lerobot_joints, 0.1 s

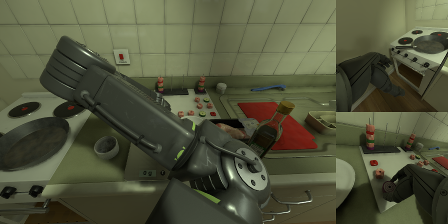R joints 116 -9 133 117 -29 -13 -48, 429 -513 40, 39 -10 -91, -24 -97 0, 20, tips 13 16 105, 12 60 105, 6 37 57, -8 34 52, -17 33 47. L joints 113 89 -96 125 87 -60 59, 460 295 211, 9 -46 -88, -98 -18 0, 72, tips 13 3 104, 18 -82 105, 4 -82 105, -11 -82 102, -23 -83 89. Torso joints 748. Base. Head -58 40. Camera 99 -71 498, 41 -65 -64, -85 -53 0
{"right_j1.pos": 116.4, "right_j2.pos": -8.5, "right_j3.pos": 132.7, "right_j4.pos": 117.0, "right_j5.pos": -29.4, "right_j6.pos": -13.2, "right_j7.pos": -48.2, "right_grip.pos": 25, "right_thumb_x.pos": 12.9, "right_thumb_y.pos": 16.1, "right_thumb_z.pos": 104.5, "right_index_x.pos": 12.4, "right_index_y.pos": 60.2, "right_index_z.pos": 105.4, "right_middle_x.pos": 5.7, "right_middle_y.pos": 36.9, "right_middle_z.pos": 57.4, "right_ring_x.pos": -8.0, "right_ring_y.pos": 33.7, "right_ring_z.pos": 52.0, "right_little_x.pos": -17.2, "right_little_y.pos": 32.8, "right_little_z.pos": 46.9, "left_j1.pos": 113.2, "left_j2.pos": 89.3, "left_j3.pos": -96.2, "left_j4.pos": 125.2, "left_j5.pos": 87.4, "left_j6.pos": -59.9, "left_j7.pos": 59.1, "left_grip.pos": 90, "left_thumb_x.pos": 12.7, "left_thumb_y.pos": 3.0, "left_thumb_z.pos": 104.2, "left_index_x.pos": 18.0, "left_index_y.pos": -82.0, "left_index_z.pos": 104.9, "left_middle_x.pos": 3.6, "left_middle_y.pos": -82.0, "left_middle_z.pos": 105.2, "left_ring_x.pos": -10.9, "left_ring_y.pos": -82.1, "left_ring_z.pos": 102.0, "left_little_x.pos": -23.2, "left_little_y.pos": -82.5, "left_little_z.pos": 88.7, "t1.pos": 747.6, "forward.pos": 0.0, "left.pos": 0.0, "turn_left.pos": 0.0, "pan.pos": -57.9, "tilt.pos": 39.9}

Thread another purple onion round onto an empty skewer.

{"right_j1.pos": 126.9, "right_j2.pos": -0.8, "right_j3.pos": 133.5, "right_j4.pos": 112.9, "right_j5.pos": -30.9, "right_j6.pos": -5.6, "right_j7.pos": -58.7, "right_grip.pos": 6, "right_thumb_x.pos": 13.6, "right_thumb_y.pos": 28.4, "right_thumb_z.pos": 102.4, "right_index_x.pos": 13.8, "right_index_y.pos": 48.4, "right_index_z.pos": 103.0, "right_middle_x.pos": 5.7, "right_middle_y.pos": 36.9, "right_middle_z.pos": 55.3, "right_ring_x.pos": -8.1, "right_ring_y.pos": 33.7, "right_ring_z.pos": 50.5, "right_little_x.pos": -16.8, "right_little_y.pos": 32.8, "right_little_z.pos": 46.5, "left_j1.pos": 113.2, "left_j2.pos": 89.2, "left_j3.pos": -96.2, "left_j4.pos": 125.3, "left_j5.pos": 87.3, "left_j6.pos": -59.9, "left_j7.pos": 59.2, "left_grip.pos": 90, "left_thumb_x.pos": 12.7, "left_thumb_y.pos": 3.0, "left_thumb_z.pos": 104.2, "left_index_x.pos": 18.1, "left_index_y.pos": -81.8, "left_index_z.pos": 104.9, "left_middle_x.pos": 3.6, "left_middle_y.pos": -82.6, "left_middle_z.pos": 105.2, "left_ring_x.pos": -10.9, "left_ring_y.pos": -82.1, "left_ring_z.pos": 102.0, "left_little_x.pos": -23.1, "left_little_y.pos": -82.7, "left_little_z.pos": 88.6, "t1.pos": 747.6, "forward.pos": 0.0, "left.pos": 0.0, "turn_left.pos": 0.0, "pan.pos": -57.8, "tilt.pos": 39.9}
